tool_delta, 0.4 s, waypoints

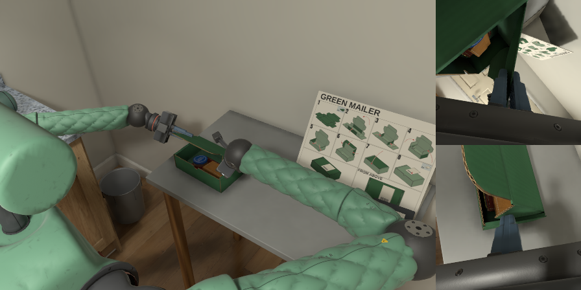R -36 887 996, -22 74 64, 62 -40 67, 0. L -171 883 1152, 90 31 -32, 43 -79 44, 7. Base. Camera 1007, -5 63 78, 100 7 0

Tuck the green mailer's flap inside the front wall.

R556510452492496494500 L499492502497500507499 B500500501
